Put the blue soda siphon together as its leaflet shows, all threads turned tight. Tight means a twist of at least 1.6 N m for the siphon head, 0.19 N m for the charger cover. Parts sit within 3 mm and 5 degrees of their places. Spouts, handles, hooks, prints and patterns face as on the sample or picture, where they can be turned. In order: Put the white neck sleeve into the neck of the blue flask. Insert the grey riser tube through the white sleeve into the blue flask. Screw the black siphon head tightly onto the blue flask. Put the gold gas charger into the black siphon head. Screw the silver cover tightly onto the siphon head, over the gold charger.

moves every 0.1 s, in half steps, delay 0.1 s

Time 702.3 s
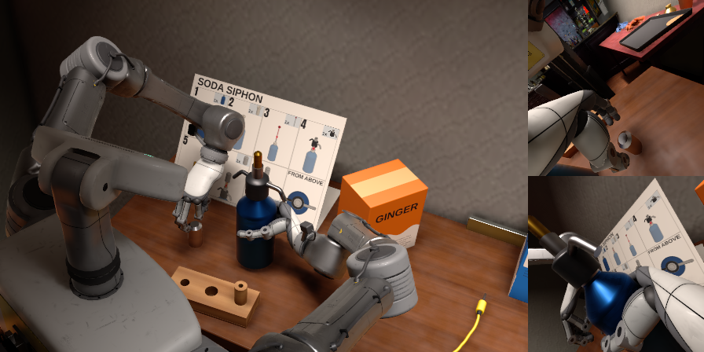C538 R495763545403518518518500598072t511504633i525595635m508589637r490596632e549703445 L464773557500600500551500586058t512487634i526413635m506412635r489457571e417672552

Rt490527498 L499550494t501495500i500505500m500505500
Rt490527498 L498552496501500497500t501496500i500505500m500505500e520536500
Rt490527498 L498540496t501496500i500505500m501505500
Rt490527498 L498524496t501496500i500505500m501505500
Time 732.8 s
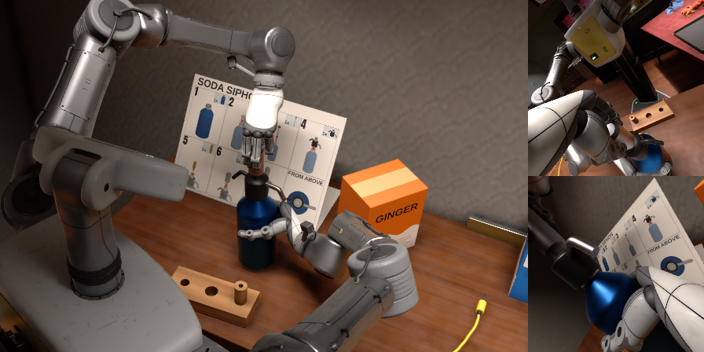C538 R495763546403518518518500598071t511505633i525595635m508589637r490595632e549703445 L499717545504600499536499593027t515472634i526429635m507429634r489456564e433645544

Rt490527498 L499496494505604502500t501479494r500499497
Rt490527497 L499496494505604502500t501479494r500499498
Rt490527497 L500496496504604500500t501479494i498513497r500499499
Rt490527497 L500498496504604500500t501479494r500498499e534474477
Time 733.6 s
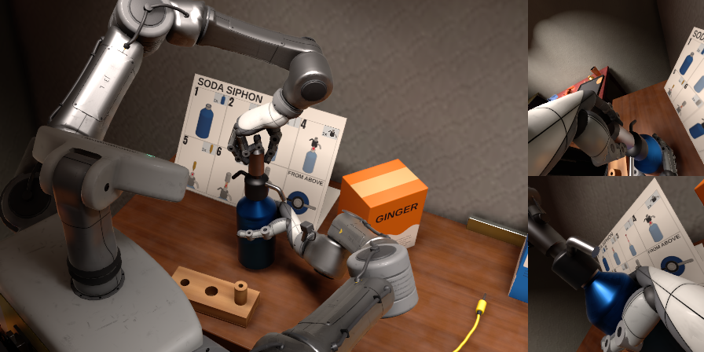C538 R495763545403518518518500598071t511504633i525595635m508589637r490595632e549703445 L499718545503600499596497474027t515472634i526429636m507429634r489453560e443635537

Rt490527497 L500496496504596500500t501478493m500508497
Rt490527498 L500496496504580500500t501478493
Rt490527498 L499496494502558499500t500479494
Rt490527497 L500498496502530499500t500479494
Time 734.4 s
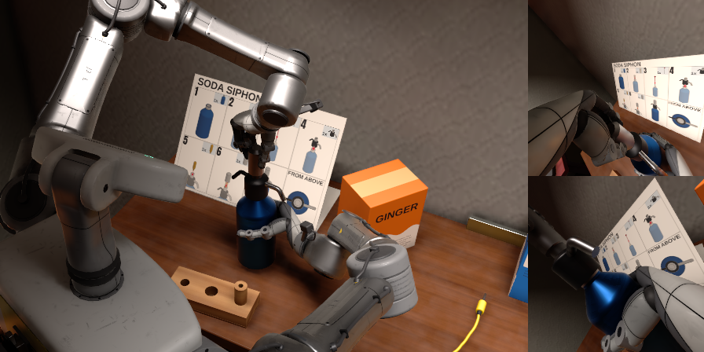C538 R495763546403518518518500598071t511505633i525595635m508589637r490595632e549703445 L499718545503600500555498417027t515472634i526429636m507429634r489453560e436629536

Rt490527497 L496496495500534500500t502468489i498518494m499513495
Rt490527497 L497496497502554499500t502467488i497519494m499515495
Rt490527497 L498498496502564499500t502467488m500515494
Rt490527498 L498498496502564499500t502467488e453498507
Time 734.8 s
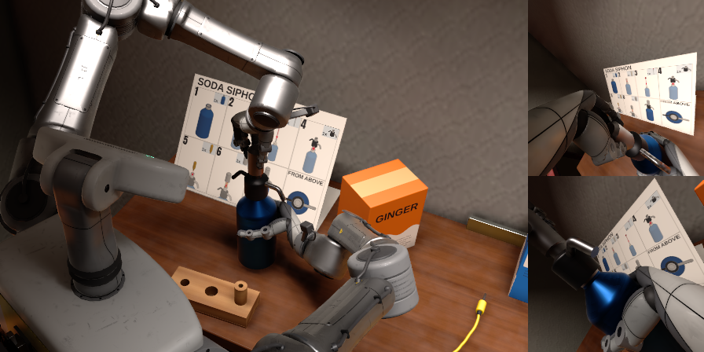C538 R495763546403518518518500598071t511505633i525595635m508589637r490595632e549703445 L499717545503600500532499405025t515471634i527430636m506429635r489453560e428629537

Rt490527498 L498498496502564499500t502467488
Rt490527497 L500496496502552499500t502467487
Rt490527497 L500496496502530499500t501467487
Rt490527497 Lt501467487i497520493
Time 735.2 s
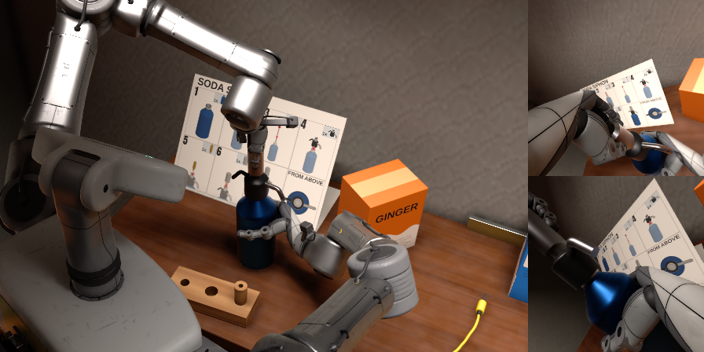C538 R495763546403518518519500598071t511505633i525595635m508589637r490595632e549703445 L499717545503600500493500400025t515471634i526429636m506430635r489453560e420628538

Rt490527498 Lt501468488
Rt490527498 Lt501468488
Rt490527497 L498498494500510500500t501468488
Rt490527497 L498498494500524500500t501468488
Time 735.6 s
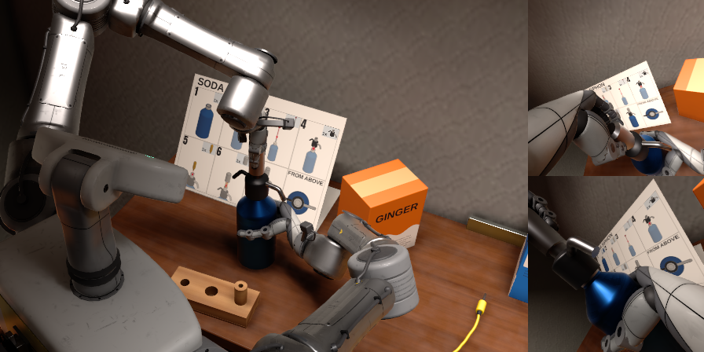C538 R495763546403518519519500598071t511504633i525595635m508589637r490595632e550703445 L499718545503600500492500400025t515471634i527429636m506430635r489453560e419629538

Rt490527497 L498496496500528500500t501468488
Rt490527498 L498496496502520499500t501468488m500514495
Rt490527498 Lt501468488m500511496
Rt490527497 L500498496500502500500t501468488
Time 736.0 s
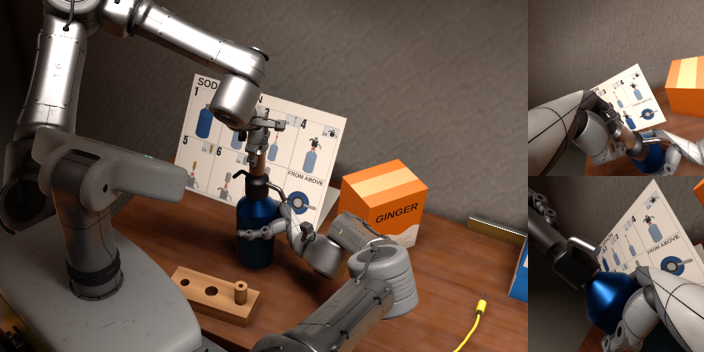C538 R495763546403518518519500598071t511504633i525595635m508589637r490595632e549704445 L499718545503600500478501402024t515471634i527429636m506432634r489453560e415629539

Rt490527497 Lt501468488
Rt490527497 L500496496t501468488
Rt490527498 Lt500481495i497512497m500506498
Rt490527498 Lt500498500i500501500m500501500
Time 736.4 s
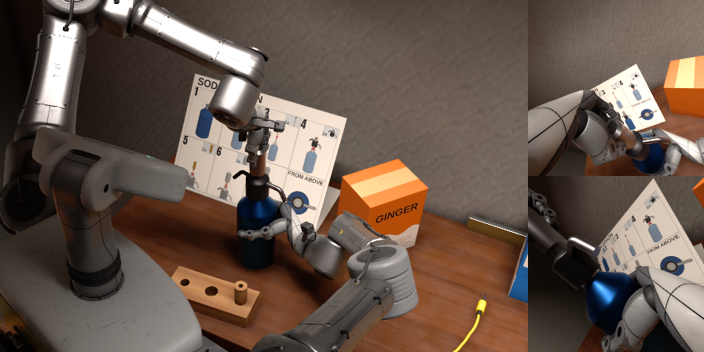C538 R495763545403518518518500598071t511505633i525595635m508589637r490595632e549704445 L499718545503600500478500403024t515471634i527429636m506432634r489453560e415629539

Rt490527497 L500494496500500500500t500501500i500499500m500499500
Rt490527497 L500494496
Rt490527497r499494500 L500488496t500500499i500499500m500499500
Rt490527498 L499476494503500497500m500499500
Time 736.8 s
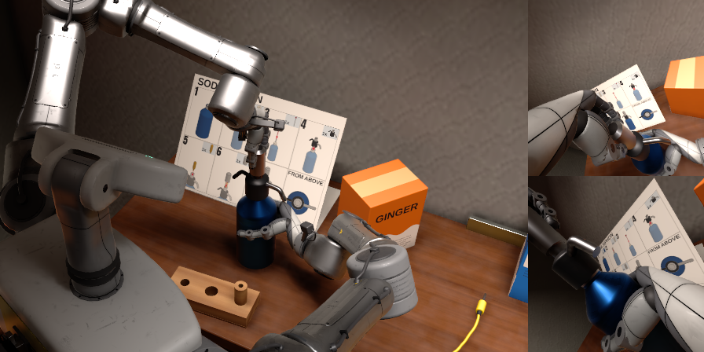C538 R495763545403518518518500598071t511505633i525595635m508589637r490595632e549703445 L499717545503600500478500402029t515474634i527427636m506431635r489453560e415629539

Rt490527498 L498462494504498494500t500503500i500496500m500496500
Rt490527497 L497448493506498493500t499506500i499492499m500490500r500502505
Rt490527497 L494440492508500492500t498510500i499491499m501486500r500503507e481478486
Rt490527497r500494500 L490440487508500492500t498510500i499491499m501488500r500503507
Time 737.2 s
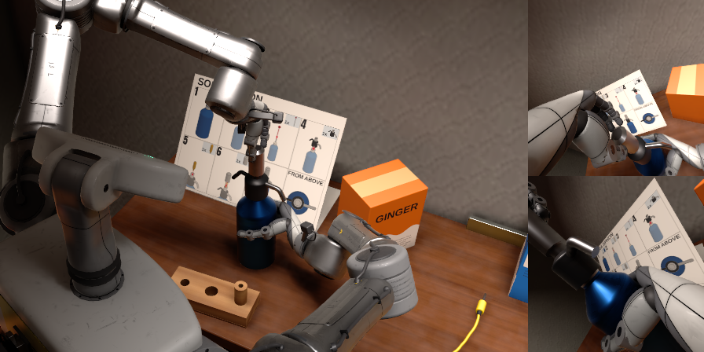C538 R495763545403518518518500598071t511505633i525595635m508589637r490595632e549703445 L499709544507600503479504402040t514478634i527421636m506423635r489455563e410626537

Rt490527498 L482444479508500492500t498509500i499491500m500490500r500501505
R500496496t490527498 L473452468508500492500t499506500i499492500m500493500r500500504
R500496496500500500500t490527497 L466462462510500493500m500496500
R498498496t490527497 L465472463508500494500t500501500i500498500
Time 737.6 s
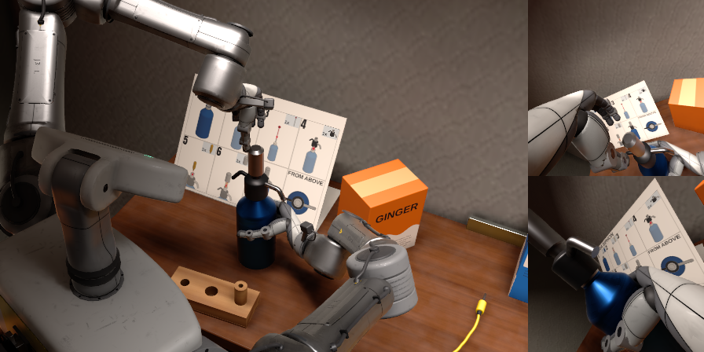C538 R495763545403518518518500598071t511504633i525595635m508589637r490595632e549704445 L495699541513599508479511403063t512489634i526410635m507410635r489456570e403622534

Rt490527497 L471480467508500492500
R500498496t490527498 L481490476506500493500
Rt490527498 L488494483505500496500
Rt490527497
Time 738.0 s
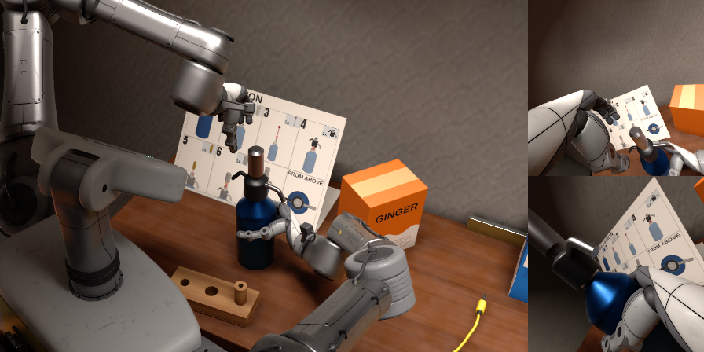C538 R494764545403517518518500598071t511504633i525595635m508589637r490595632e549704445 L490696536518597513480517404064t512489634i526409635m507409635r489456571e399622533

Rt490527497
Rt490527497
Rt490527498
R500494496500500500500t490527498
R500496496t490527497
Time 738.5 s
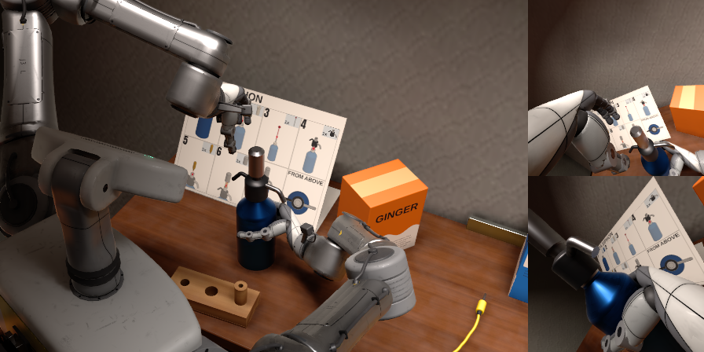C538 R495764545403517518518500598071t511504633i525595635m508589637r490595632e549704445 L490695535518597514480517404064t512489634i526409635m507409635r489456571e399622533

R500498496501500502500t490527497
R498500496t490527497
R500498496501500502500t490527498
R500496496t490527498
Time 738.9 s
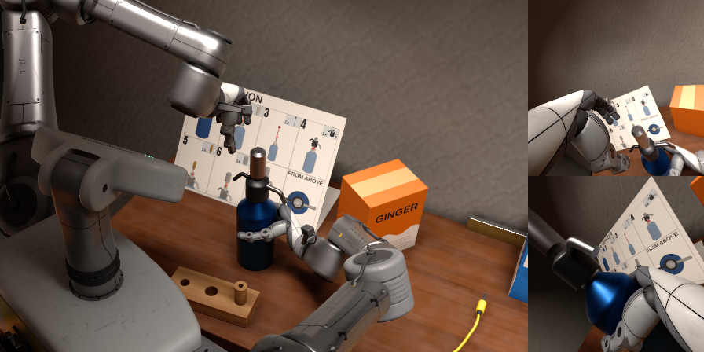C538 R495764545403516518518500598071t511505633i525595635m508589637r490595632e548706445 L490695535518597514480517404064t512489634i526409635m507409635r489456571e399622533

Rt490527497
Rt490527497
Rt490527497
R498496496t494515500i500489501m499488498r500497500
Rt499501500i500499500m500499500r500499500
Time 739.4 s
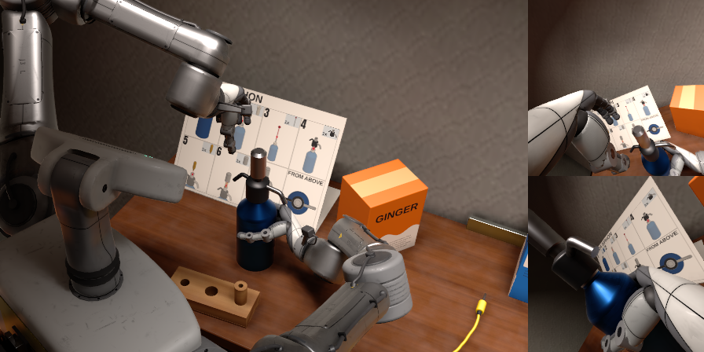C538 R495764545403515518518500598072t511504633i525596635m508589637r490595632e548706445 L490695535518597514480517404064t512489634i526409635m507409635r489456571e399622533

Rt500499500i499500500m500501500r500501500
Ri500499501
Ri500499501r500501500 L498498496
Rt500500499m500500499
R500496496t499497500i500500501m500504499r500504500
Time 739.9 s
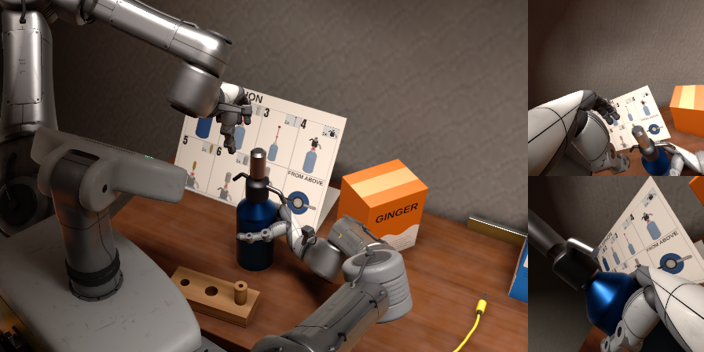C538 R495764545403515518518500598078t511502633i525601635m508592637r490598632e548706445 L489695535518597514480517404064t512489634i526409635m507409635r489456571e399622533

Rt499494500i500504500m500510498r500508500
R500496496t498491501i500507500m499516498r499510500
R502496495t498490499i500506500m499514499r499511499
R508496494t498489498i500510499m499511500r499511498
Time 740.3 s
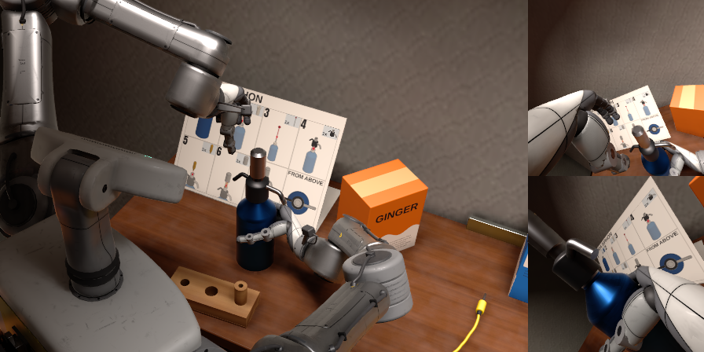C538 R495764545403515518518500598104t509489632i525610635m507607635r489609632e548706445 L489695535518597514480517404064t512489634i526409635m507409635r489456571e399622533

R517494493t499489495i501512496m500509498r500511496
R531494491t498486493i501514494m500509496r500510494
R547492489t499491494i500510494m500510494r500508494
R561490485t499493497i500507494m500510494r500508494
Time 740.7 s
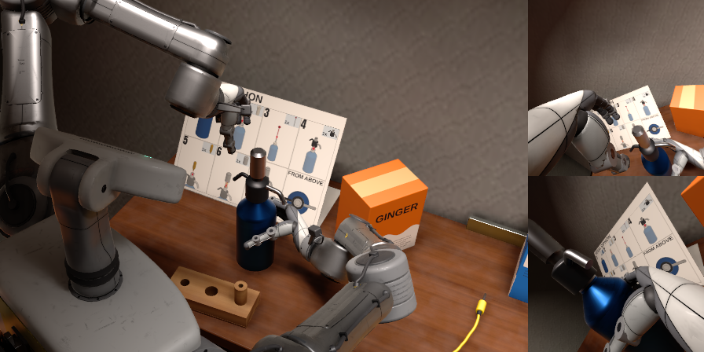C538 R501763544403516518518500598104t507474625i525625629m507619631r489623625e550705444 L489695535518597514480517404064t512489634i526409635m507409635r489456571e399622533

R573488482t499495497i500507493m500511493r500509493
R577488482t500493493i500509492m500511492r500509493
R571490483m500508493r500509493
R555490487t500499497i500502498
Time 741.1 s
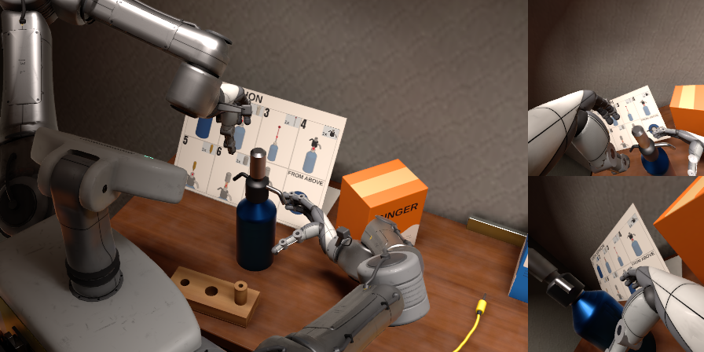C538 R516762541403516518518500598104t506466619i525635620m507633622r489634617e554703441 L489695535518597514480517404064t512489634i526409635m507409635r489456571e399622533

R539492490t500502501r500502499
R523494492t500502501r500499501
hold
hold
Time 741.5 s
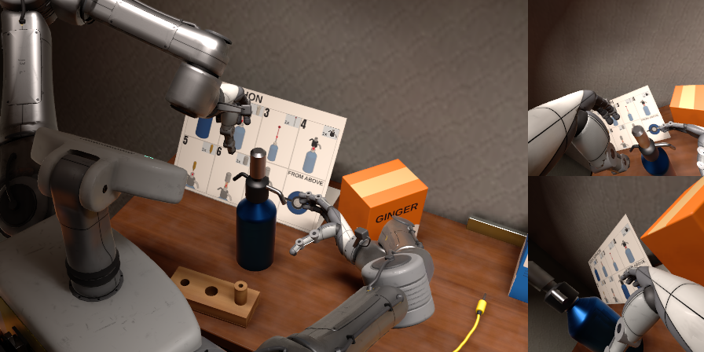C538 R522761540403515518518500598104t506468619i525634620m507634620r489636616e555703440 L489695535518597514480517404064t512489634i526409635m507409635r489456571e399622533

hold
hold
hold
hold
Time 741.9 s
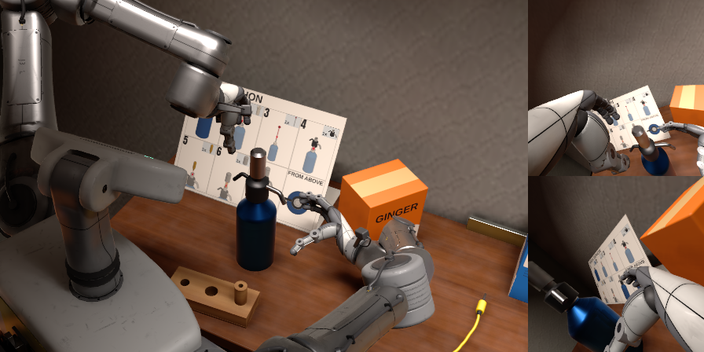C538 R522761540403515518518500598104t506468619i525634620m507634620r489635616e555703440 L489695535518597514480517404064t512489634i526409635m507409635r489456571e399622533

hold
hold
hold
hold
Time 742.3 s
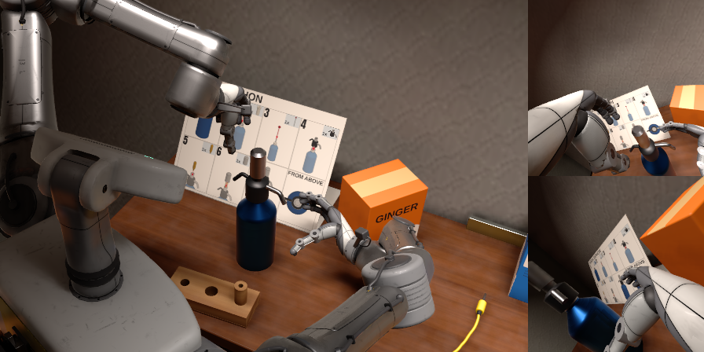C538 R522761540403515518518500598104t506468619i525634620m507634620r489635616e555703440 L489695535518597514480517404064t512489634i526409635m507409635r489456571e399622533

done
